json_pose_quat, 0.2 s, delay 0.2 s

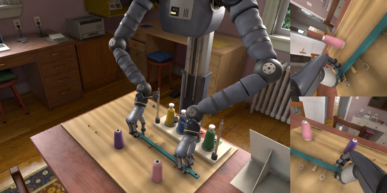R 447 31 34, 4 37 -93, 99 -11 0, 12, tips 15 33 124, 24 60 125, 6 60 125, -10 40 63, -21 39 57. L 478 309 33, 5 41 -91, -99 12 0, 12, tips 15 -33 125, 24 -60 125, 6 -60 126, -10 -40 61, -21 -39 56. Base. Camera 1048 582 746, -65 -56 -52, -65 76 -1
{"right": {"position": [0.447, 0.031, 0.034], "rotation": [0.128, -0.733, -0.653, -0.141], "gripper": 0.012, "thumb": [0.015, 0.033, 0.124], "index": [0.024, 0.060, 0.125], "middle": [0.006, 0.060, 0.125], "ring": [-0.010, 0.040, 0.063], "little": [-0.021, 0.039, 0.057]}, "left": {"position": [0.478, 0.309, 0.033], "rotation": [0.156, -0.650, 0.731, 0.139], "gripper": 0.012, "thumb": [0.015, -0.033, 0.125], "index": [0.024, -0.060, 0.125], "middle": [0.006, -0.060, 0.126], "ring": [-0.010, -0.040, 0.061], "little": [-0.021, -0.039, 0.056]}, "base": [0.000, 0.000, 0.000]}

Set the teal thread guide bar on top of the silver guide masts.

{"right": {"position": [0.448, 0.031, 0.077], "gripper": 0.000, "thumb": [0.016, 0.049, 0.119], "index": [0.023, 0.052, 0.123], "middle": [0.005, 0.051, 0.122], "ring": [-0.010, 0.040, 0.060], "little": [-0.021, 0.040, 0.055]}, "left": {"position": [0.479, 0.309, 0.076], "rotation": [0.157, -0.650, 0.731, 0.139], "gripper": 0.000, "thumb": [0.017, -0.051, 0.119], "index": [0.023, -0.052, 0.122], "middle": [0.006, -0.051, 0.122], "ring": [-0.010, -0.041, 0.057], "little": [-0.021, -0.040, 0.052]}}
